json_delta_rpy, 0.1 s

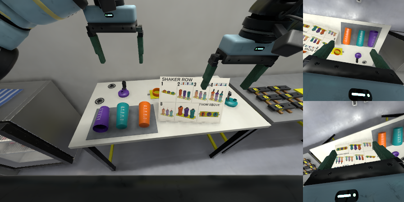R 370 -215 419, 2 0 -100, 0 100 0, 110. L 445 93 464, 2 0 -100, 0 100 0, 110. Base. Camera 128 0 594, 71 0 -71, 0 -100 0

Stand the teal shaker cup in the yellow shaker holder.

{"right": {"position": {"x": 1.8, "y": 0.2, "z": 1.3}, "rotation": {"roll": 0.0, "pitch": 0.6, "yaw": 0.0}}, "left": {"position": {"x": 1.1, "y": 0.1, "z": 0.8}, "rotation": {"roll": 0.1, "pitch": 0.6, "yaw": 0.0}}}
